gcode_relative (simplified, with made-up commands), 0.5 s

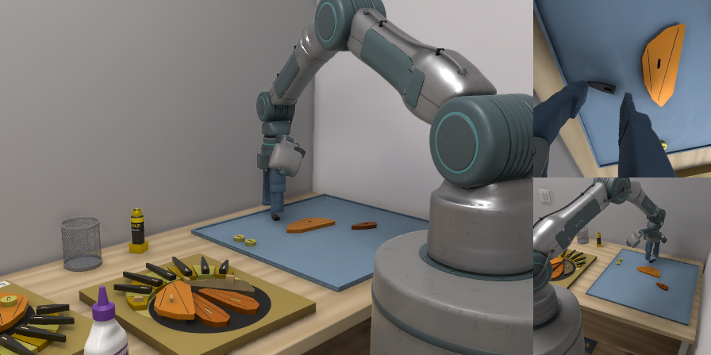R 712 -41 46, -8 3 -100, -98 19 8, 53. Base. Camera -544 663 472, 86 -46 -24, -47 -88 0

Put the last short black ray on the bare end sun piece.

G91 G1 X6.7 Y-7.6 Z-7.2 A-0.3 B0.0 C0.4 S53.0
